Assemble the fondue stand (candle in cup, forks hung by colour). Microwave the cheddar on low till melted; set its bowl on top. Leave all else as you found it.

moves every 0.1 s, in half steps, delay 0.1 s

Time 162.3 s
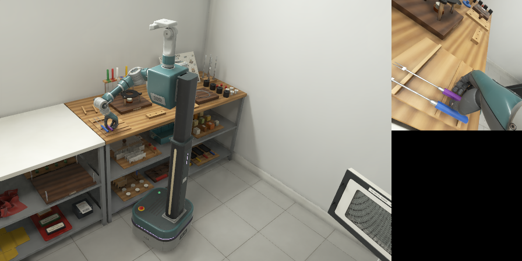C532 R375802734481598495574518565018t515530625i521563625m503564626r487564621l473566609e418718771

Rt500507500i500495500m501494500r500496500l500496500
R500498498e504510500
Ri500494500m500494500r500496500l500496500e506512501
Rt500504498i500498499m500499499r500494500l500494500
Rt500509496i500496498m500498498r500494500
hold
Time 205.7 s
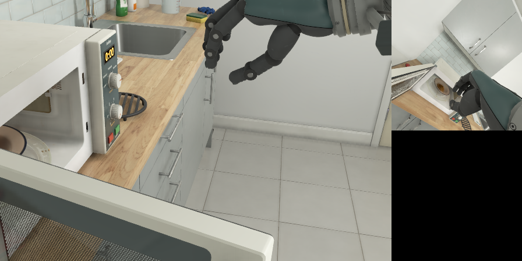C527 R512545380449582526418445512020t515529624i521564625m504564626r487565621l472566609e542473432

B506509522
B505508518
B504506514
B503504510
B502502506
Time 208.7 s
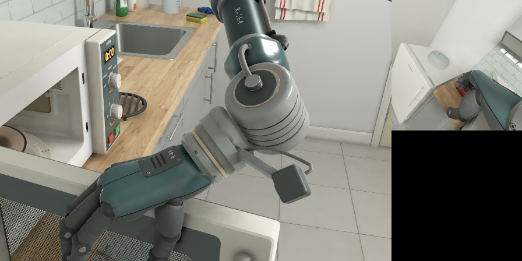C527 R485584337470595490410468470054t515512624i521582625m504581625r487583621l472584609e518516426

R544500581501508499500e500488561
R542500581501510499500
R537500583500512503500
R535500585499512507500e506498558
R529502588499512513500e507502559
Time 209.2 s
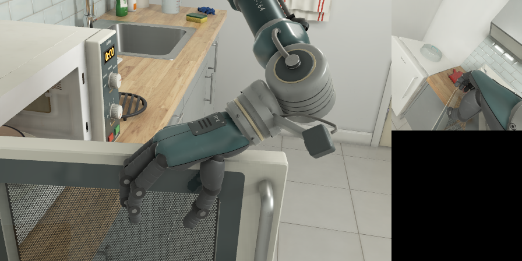C527 R496584359468594492408467479054t515512624i521582625m504581625r487583621l472585609e519515442

R522500590498512520500e510510556
R515502589498512523500e511514555
R509502589496512524500e513512559
R501502589498512523500e517514560
R495502589498512523500e523526574
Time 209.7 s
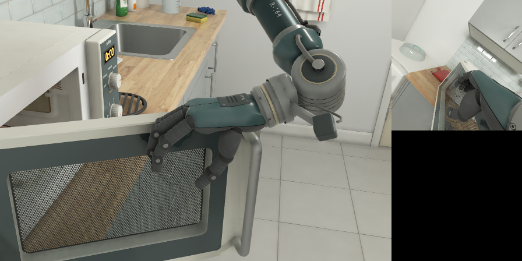C527 R499584383450587493414450489054t515512624i521582625m504581625r487583621l473585609e522517457

R488502588498510523500e535548591
R484504587499510524500
R475504587499510524500e560564602
R469502581501510523500e573572603
R462502583501512523500e570552586
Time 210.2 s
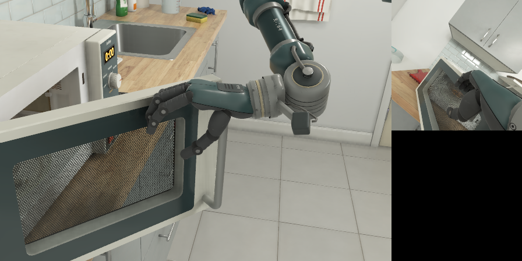C527 R494584407433575498425433498054t515512624i521582625m504581625r487583621l472584609e531527479

R457500577501510523500
R451502572501508523500
R446502568501508523500e542514540
R444502565501510523500
R439502564501510523500
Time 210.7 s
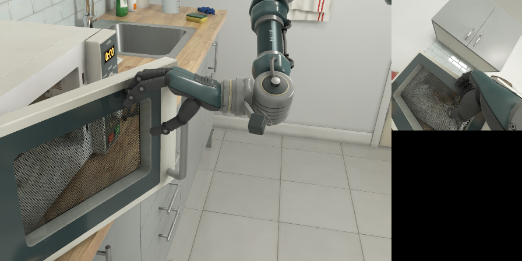C527 R481584427420560505440420503054t515512624i521582625m504581625r487583621l473584609e545535495

R436500558501510523500
R435502554502510521500
R433502547502512524500e484512482
R436502541503512525500e477514475
R444502532503508520500e480516475
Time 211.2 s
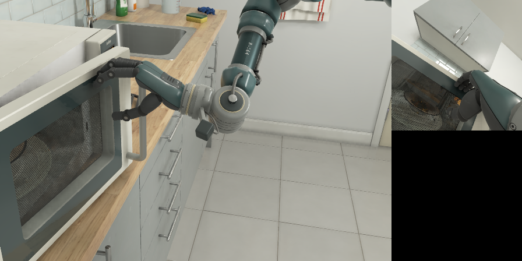C527 R463584443410542514459409507054t515512624i521582625m504581625r487583621l472584609e547538496

R452500524503506514500e485514481
R461496515e485506483
R466498509
R475500506i500502501m501502501
Ri500504501
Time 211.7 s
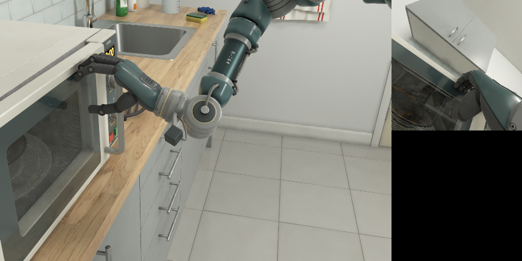C527 R453583448407533517468406506051t515512624i521578624m504579624r487583621l472584609e543541491

Ri500506502m501505502
R487504502500502497500i499506501
Ri499506501m500504501
Ri499506501
R487500502i500507501m500504501
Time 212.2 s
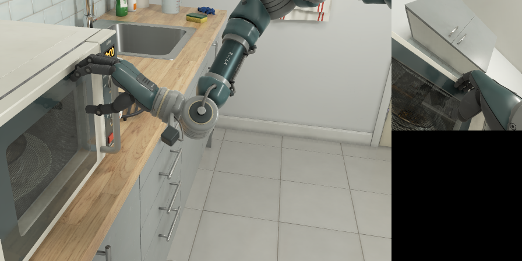C527 R452584448407533517468405506053t515512624i521579625m504581625r487583621l472584609e542541490

R483500503
Ri500508500
R483502503i500509500m499504501
Ri500510500
Ri500511500m499505501
R489502503t500501500i500510500m499503501r500498500l500499500
R510502498
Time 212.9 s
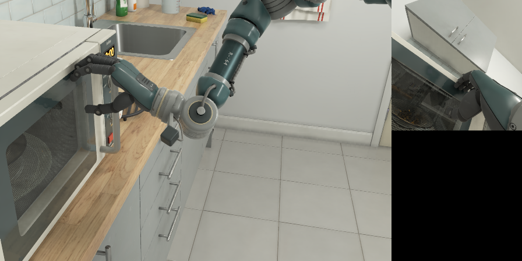C527 R452584448407532517468405506053t515512624i520579625m504581625r487583621l472584609e542541490

R535502498i501510500
R554508516508500497500m500499500e525494526
R562510540520498500500i500495500m501497499e535490536
R557516565527498501500i500492500e549492547
R547524581531498499500e558496550
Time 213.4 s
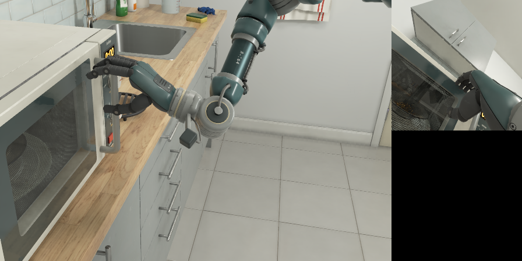C527 R461586454407532520467406498056t515513624i521586625m504581626r487581621l473583609e547540495

R540526588534498499500e563504547
R540526588535498501500e560500541
R540526588534498502500
R542526587533496501500
R538524588534498499500e547496526
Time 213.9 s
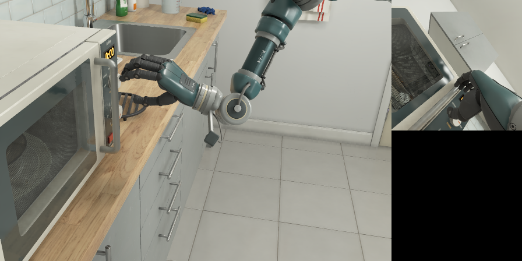C527 R472593477407524527468411469053t515513624i521581625m504581625r487581621l473583609e562539506

R528524584535498501500e536500518
R492516567533498501500
R454510542527498501500
R438502521518500501500
R444498510511500500500
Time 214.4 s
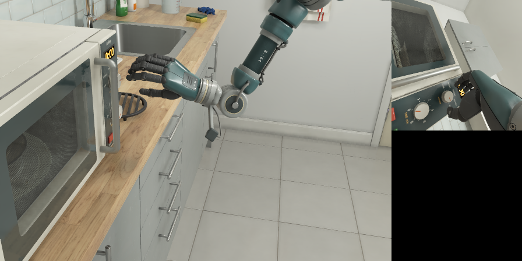C527 R470598495406516531468423445053t515513624i521581625m504581625r487581621l473583609e567539509

R453496505
R465496505
R479498502
hold
hold
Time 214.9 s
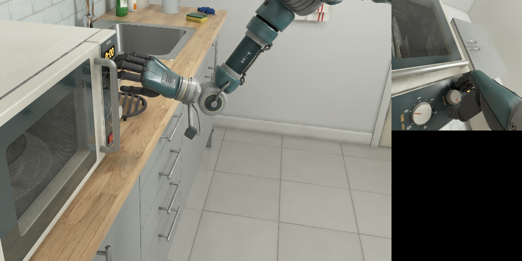C527 R460597497406515531468425442053t515513624i521580625m504581625r487581621l473583609e562542506

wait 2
Rt500505500i500495500m500495500r500495500l500494500
hold
Ri500495500m500495500r500495500l500494500
Rt500504500i500495500m500495500r500495500l500494500
Ri500495500m500495500r500495500l500494500
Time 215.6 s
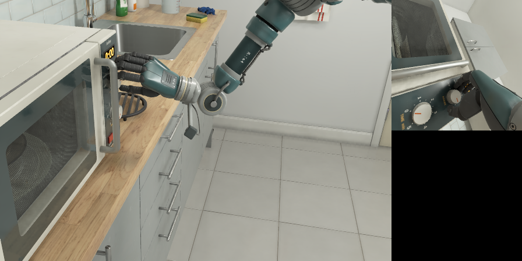C527 R460597497406516531468425443044t515517624i521576625m504576625r487576621l473578609e561542505

Rt500504500i500495500m500495500r500495500l500494500
Rt500504500i500495500m500495500r500495500l500494500
Rt500504500i500495500m500495500r500495500l500495500
Rt500504500i500501500m500495500r500495500l500495500
Rt500504500m499500500r500495500l500495500
